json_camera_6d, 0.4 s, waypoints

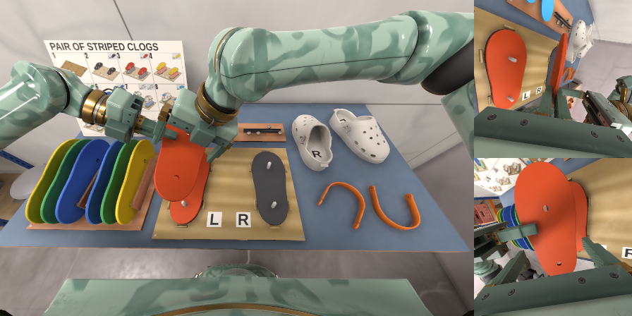R -111 -22 345, -57 47 67, 82 33 47, 110. L -159 -51 377, 82 34 47, 58 -47 -67, 6. Base. Head 0 55. Camera 457, 0 -57 -82
{"right": {"position": [-0.111, -0.022, 0.345], "rotation": [-0.001, -0.820, 0.573, 0.818, 0.329, 0.472], "gripper": 0.110}, "left": {"position": [-0.159, -0.051, 0.377], "rotation": [0.010, -0.818, 0.576, 0.576, -0.466, -0.672], "gripper": 0.006}, "base": [0.000, 0.000, 0.000], "head": [0.001, 0.960]}

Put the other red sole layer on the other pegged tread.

{"right": {"position": [-0.126, -0.009, 0.369], "rotation": [0.005, -0.819, 0.574, 0.805, 0.344, 0.484], "gripper": 0.110}, "left": {"position": [-0.159, -0.051, 0.378], "rotation": [0.008, -0.818, 0.575, 0.575, -0.466, -0.672], "gripper": 0.007}, "base": [0.000, 0.000, 0.000], "head": [0.001, 0.960]}
